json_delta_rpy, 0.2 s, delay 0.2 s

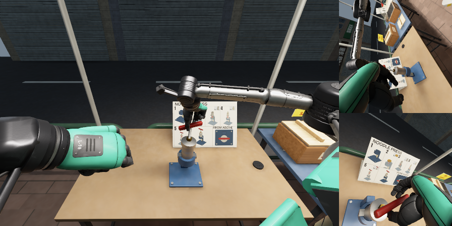R 466 -368 343, 2 0 -100, 53 -85 1, 33, tips 13 22 125, 24 70 126, 7 71 126, -10 40 66, -21 39 60. L 325 -49 434, 48 -14 -87, 27 96 -1, 11, tips 15 -28 124, 15 -65 125, 6 -43 74, -10 -40 66, -21 -39 60. Base. Head -30 31. Camera 80 -45 700, 74 -43 -52, -50 -86 0

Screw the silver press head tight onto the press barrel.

{"right": {"position": {"x": 1.7, "y": -0.7, "z": -0.3}, "rotation": {"roll": 0.2, "pitch": -0.4, "yaw": -12.5}, "grip": 0.37, "thumb": {"thumb_x": 2.3, "thumb_y": -1.8, "thumb_z": 0.1}, "index": {"index_x": 0.0, "index_y": 2.4, "index_z": 0.2}, "middle": {"middle_x": -0.6, "middle_y": 1.4, "middle_z": 0.6}}, "left": {"grip": 0.12}}
